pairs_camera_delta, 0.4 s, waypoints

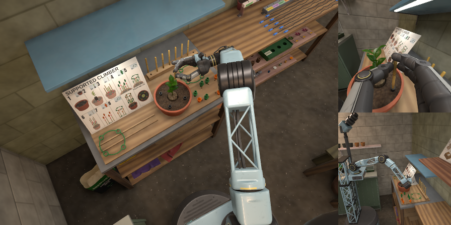R 49 -214 1189, -94 32 10, -25 -88 40, 7, tips 0 -14 175, 30 0 174, 0 16 180, -30 94 176. Base. Camera 2051, -3 -43 -90

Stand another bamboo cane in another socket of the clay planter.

position x=+27 y=-19 z=+8 rotation rx=+0.1 ry=+2.1 rz=+4.2 grip=+16 thumb thumb_x=+0 thumb_y=-10 thumb_z=+1 index index_x=+0 index_y=+19 index_z=+3 middle middle_x=+0 middle_y=+6 middle_z=-1 ring ring_x=+0 ring_y=+20 ring_z=-11 | base forward=+0 left=+0 turn_left=+0.0
